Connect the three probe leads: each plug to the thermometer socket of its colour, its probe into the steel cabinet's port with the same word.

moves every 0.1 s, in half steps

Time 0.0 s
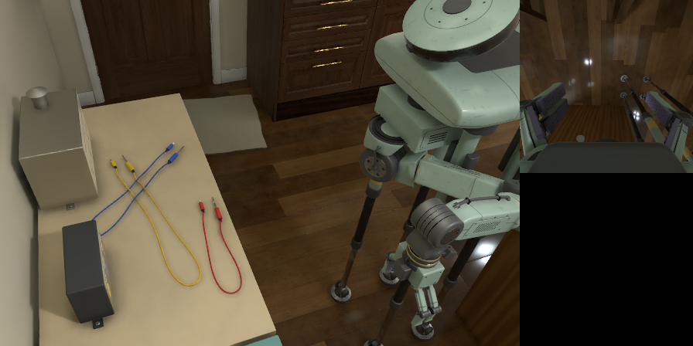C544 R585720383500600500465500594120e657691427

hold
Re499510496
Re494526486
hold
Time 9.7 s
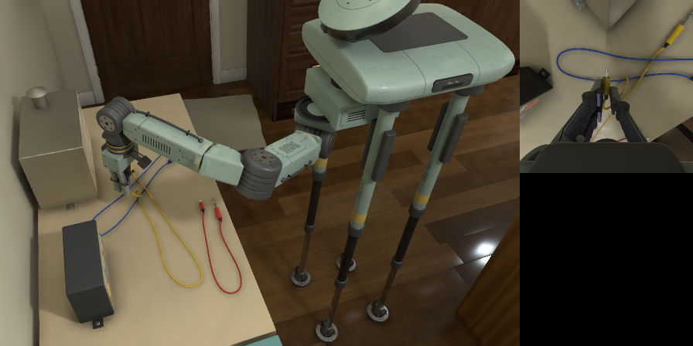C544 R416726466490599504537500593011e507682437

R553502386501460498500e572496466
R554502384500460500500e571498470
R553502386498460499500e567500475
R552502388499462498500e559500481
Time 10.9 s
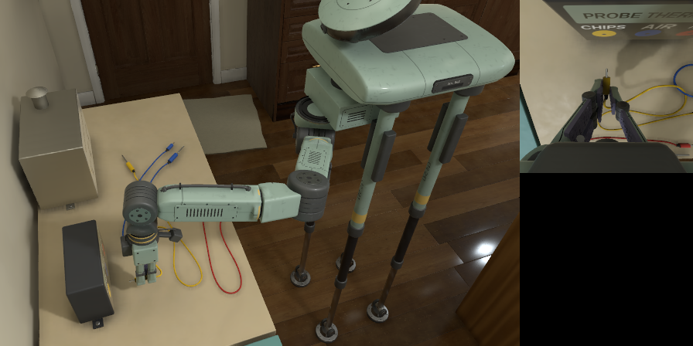C544 R438735404491600497467500595011e530687427

R469508491
R483502495
R488500497
R492500500
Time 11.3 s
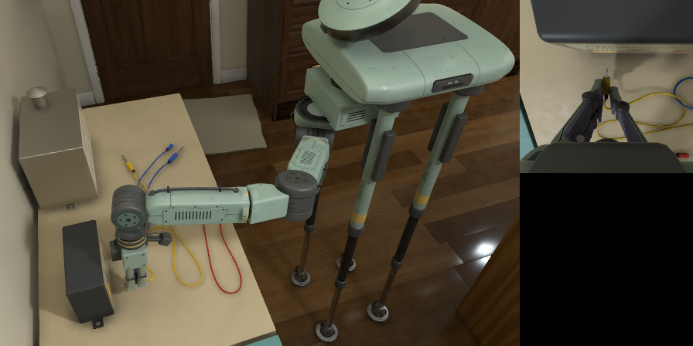C544 R433736402491600497466500594011e525688428

R494500500
R498500499
hold
hold
hold
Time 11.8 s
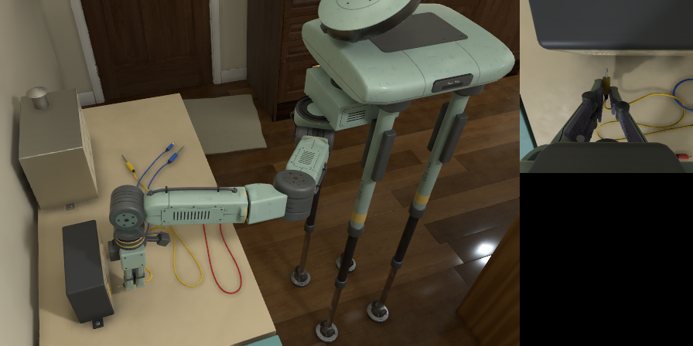C544 R432736402491600497467500594011e524688428

hold
R497500497
R493500494
R492500492
R492500492
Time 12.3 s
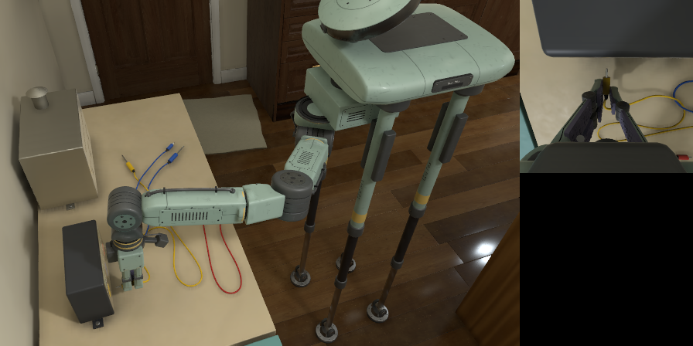C544 R431736401491600497467500594011e523689428

R491500495
R488500497
R489498495
R491500495
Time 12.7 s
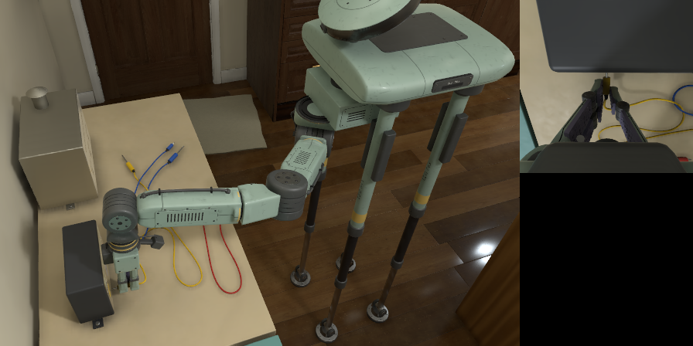C544 R429736400491600497467500594011e520689429

R490500497
R490500497499500502500
R490500497
R490500497
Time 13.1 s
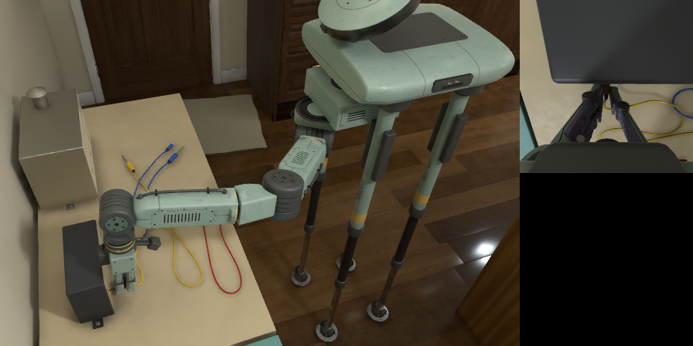C544 R427736399490599497467500594011e518690429

R488498497
R487498496
R487498494
R487500494499500504500
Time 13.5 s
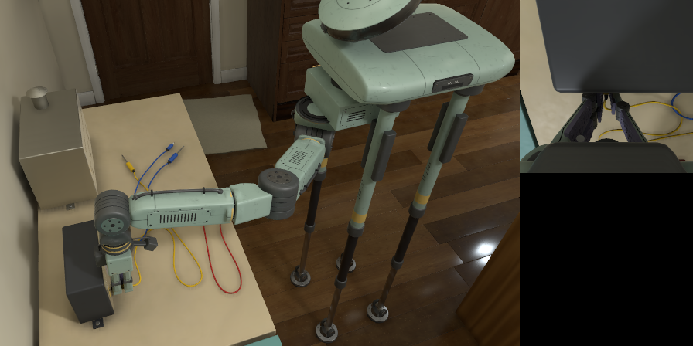C544 R426736399491600497467500594011e515690430

R483500493
R481500495496500505500
R477500493
R481500495
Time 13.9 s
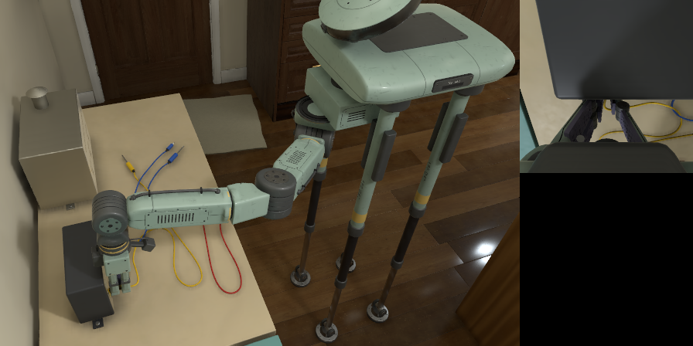C544 R425736398491600497467500594011e514691431

R481500493
R498502499500500500500
hold
hold
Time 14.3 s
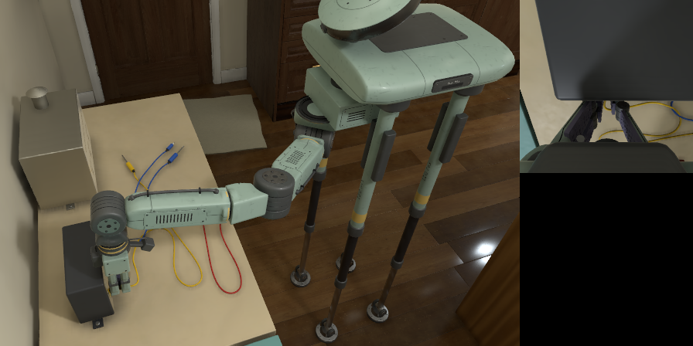C544 R425736398492600497467500594011e513691431

hold
hold
hold
R500502500500500500500
R504502501501500498500
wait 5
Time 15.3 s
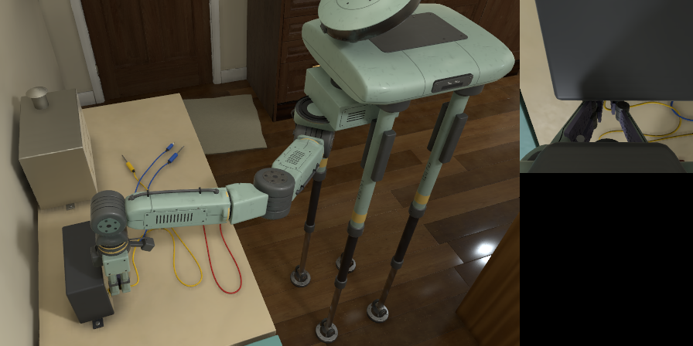C544 R425736398492600497466500594011e513691431

R504502501501500496517
R502502501
hold
R500498500
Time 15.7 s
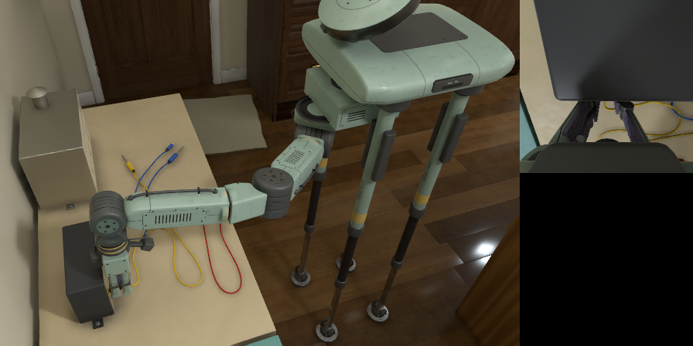C544 R425736398493600498466500594025e512691431

R509486505
R521468514500502500500
R530452542499510502500
R529444575501518502500e554464492
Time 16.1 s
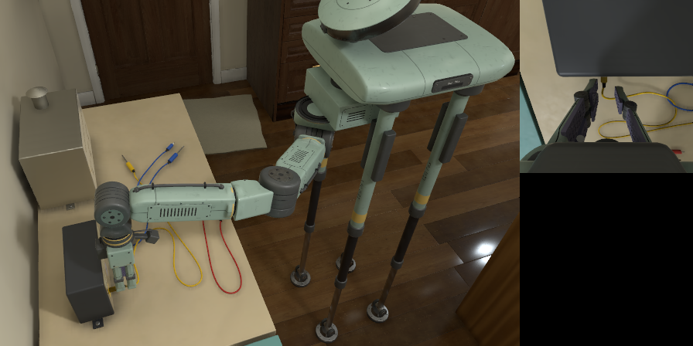C544 R429730402493600497469500595028e518688430

R508462604502526501500e534472499
R487484619502534501500e505486504
R475498626502540501500e490496506
R471500625501544502500e479500507
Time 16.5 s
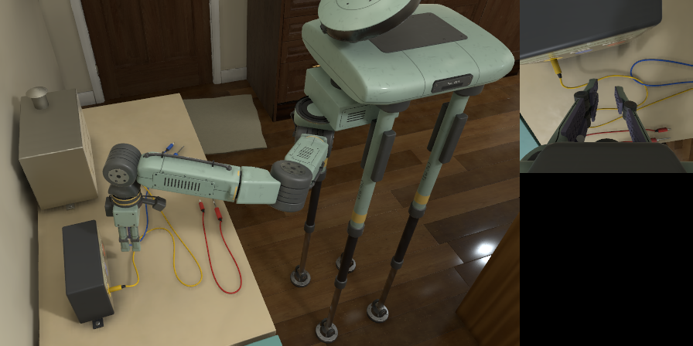C544 R428725427491600499493500600028e521683430

R470500627501546502500e473502509
R471502625503548503500e463504512
R470502629503550503500e458506515
R471500625503550503500e453508518
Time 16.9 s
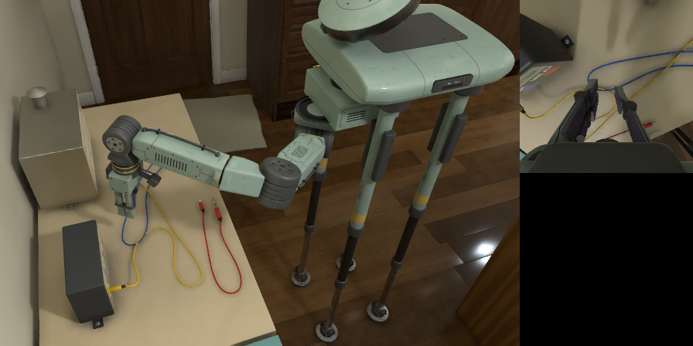C544 R421725454490599504528499596028e514684433

R473500625503550503500e446508522
R472502627503548503500e440508529
R471502625503546503500e438506535
R472500623503544503500e437506540
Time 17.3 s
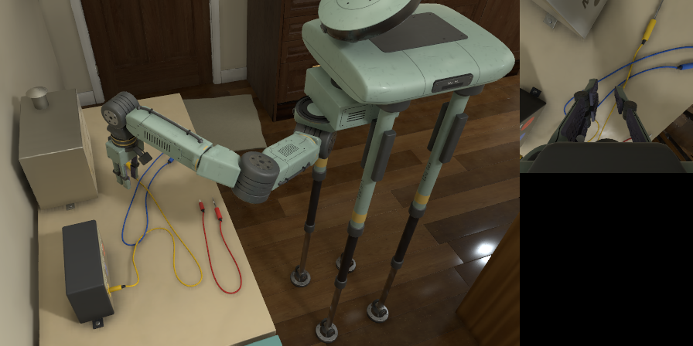C544 R415726481490599509561499579028e501685439

R474502622503540503500e436506544
R474506622504538501500e434508550
R479518596502528501500e449514540
R484530570501520502500e463518529
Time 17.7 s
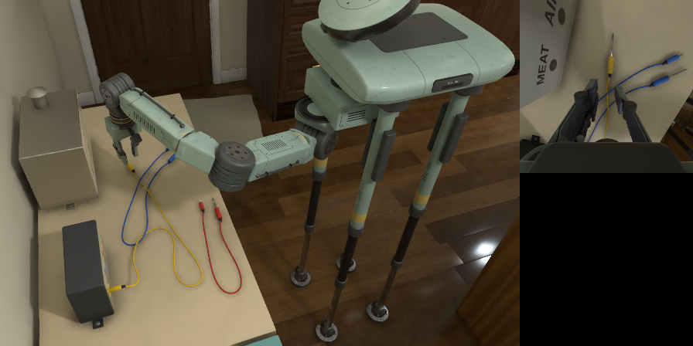C544 R410727506492599513580498560028e488687449

R492532535501512502500e482516512
R496528513502506501500
R499520502
R500514500
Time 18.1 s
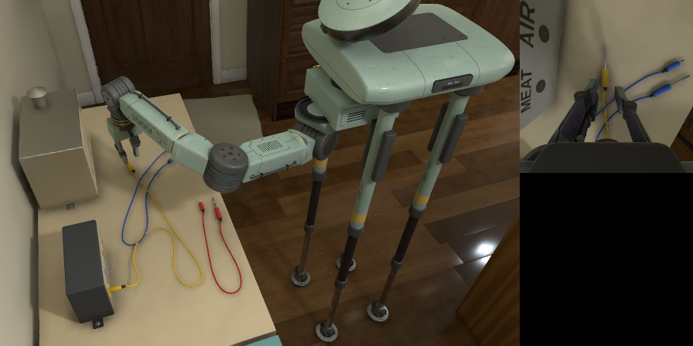C544 R408733511492599514583498555028e485690451

hold
R500504500
hold
hold
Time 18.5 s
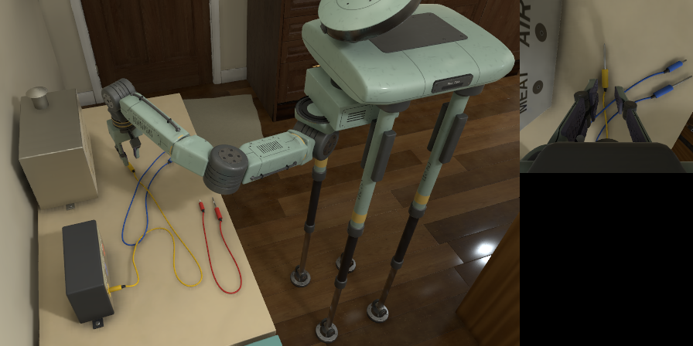C544 R408734511492599514583498555028e485691450

hold
R500508500
R501518498499498502500
R501532498
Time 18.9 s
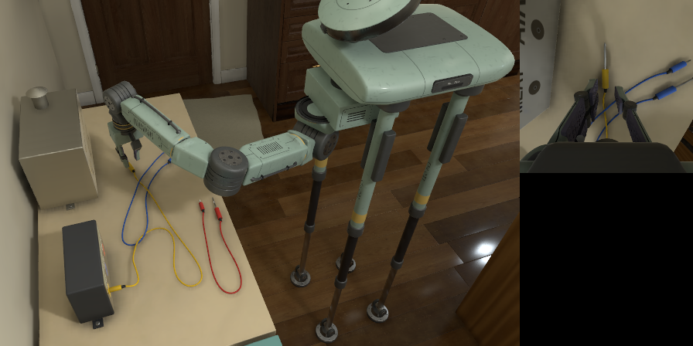C544 R408737511491599514583499556028e485692450

R499540498499496502500
R500542500e502516492
R501536498e502510494
R501524498
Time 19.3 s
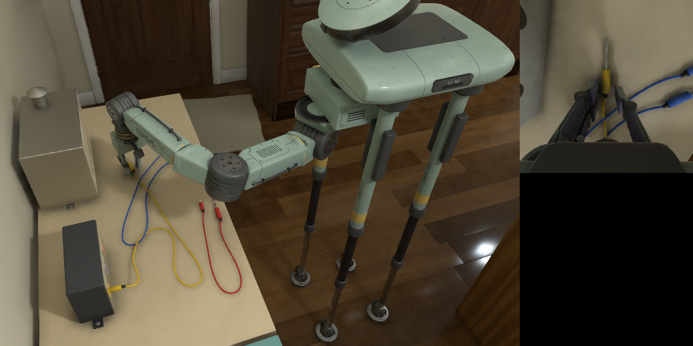C544 R408745511491599514582500557028e486695448

R498518499500500500472
hold
R500502500
hold
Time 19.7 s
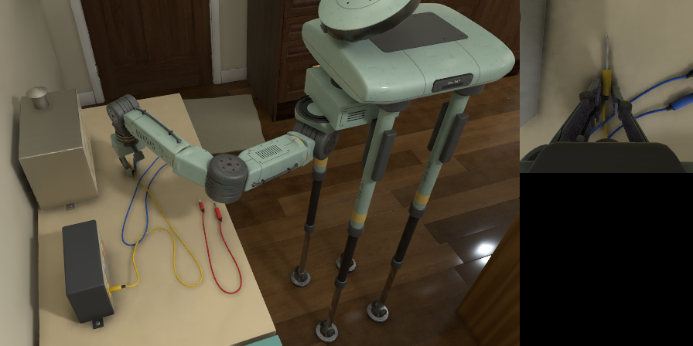C544 R408747511491599514582500557014e486696448

hold
hold
hold
hold
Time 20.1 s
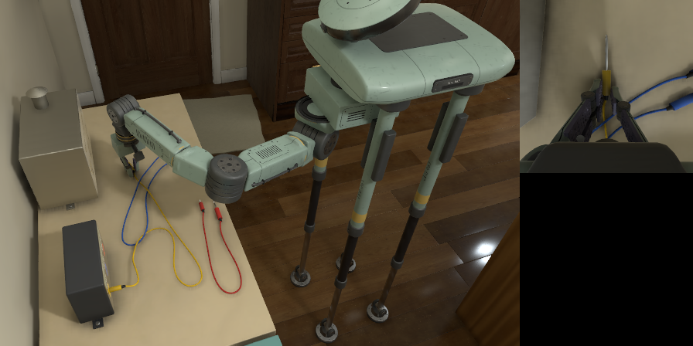C544 R408747511491599514582500557013e486696448

hold
hold
R499482502500496500500
R500460508500488500500
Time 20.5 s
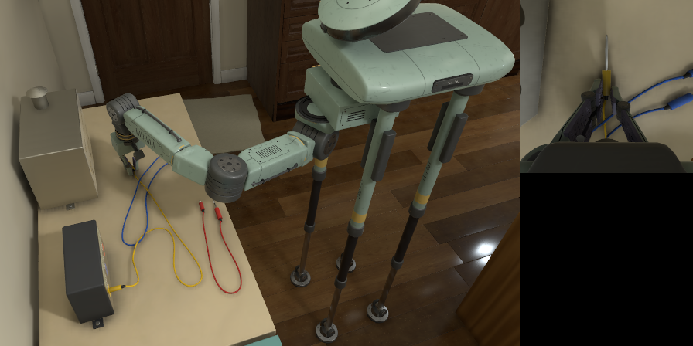C544 R408744511490599513581500559013e486696448

R496436522500466500500e494454521
R493424540500442500500e490438535
R491442560500428500500e481442546
R490470572500424500500e470460556
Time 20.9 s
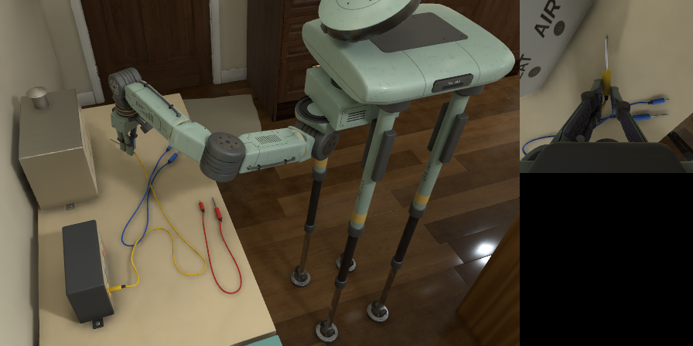C544 R407731521486599508548500588013e483685455

R486494577500424500500e459492557
R486508577500424500500e455500562
R485516583499422502500e456492575
R480516584499426502500e460488584
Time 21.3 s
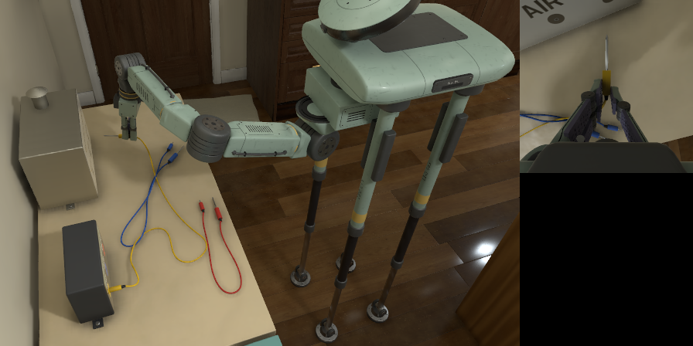C544 R403733538484599498492501600013e474682470

R472516571499440502500e463498581
R465514550502458501500e468506568
R466510526502478501500
R471506506
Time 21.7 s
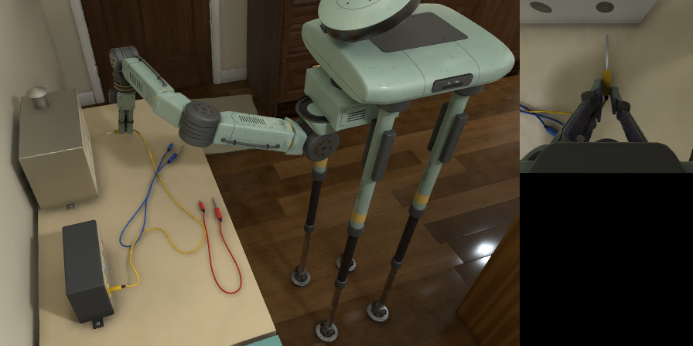C544 R396736548485599494467501594013e467683485

R481502495
R489500495
R492500498
hold
